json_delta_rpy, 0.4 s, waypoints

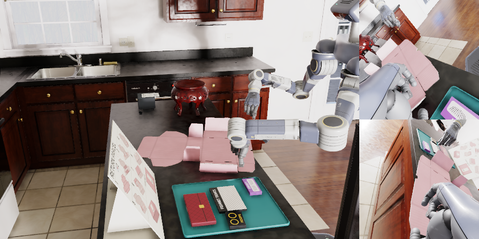R 398 -212 87, 2 8 -100, 19 98 9, 29, tips 16 16 107, 16 77 107, 6 44 74, -10 40 66, -21 39 60. L 491 264 87, -2 -9 -100, 19 98 -9, 29, tips 16 -16 107, 16 -77 107, 6 -43 74, -10 -40 66, -21 -39 60. Base. Camera 615 1472 750, 10 -92 -37, -99 -10 -2

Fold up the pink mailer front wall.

{"right": {"position": {"x": 14.4, "y": 66.2, "z": -10.8}, "rotation": {"roll": 4.6, "pitch": -1.5, "yaw": -7.9}, "thumb": {"thumb_x": -0.5, "thumb_y": 0.4, "thumb_z": -0.8}, "middle": {"middle_x": 0.0, "middle_y": 0.0, "middle_z": 0.1}, "ring": {"ring_x": -0.1, "ring_y": 0.0, "ring_z": -0.3}, "little": {"little_x": 0.2, "little_y": 0.0, "little_z": 0.1}}, "left": {"position": {"x": 29.2, "y": -58.0, "z": -3.9}, "rotation": {"roll": 1.9, "pitch": 0.0, "yaw": 10.0}, "grip": 0.43, "thumb": {"thumb_x": -1.0, "thumb_y": 8.0, "thumb_z": 10.0}, "index": {"index_x": -1.0, "index_y": -9.0, "index_z": 11.0}, "middle": {"middle_x": 0.0, "middle_y": 0.0, "middle_z": 0.1}, "ring": {"ring_x": -0.1, "ring_y": 0.0, "ring_z": -0.1}, "little": {"little_x": 0.6, "little_y": 0.1, "little_z": -0.2}}, "base": {"forward": 0.1, "left": -0.1, "turn_left": 0.0}}
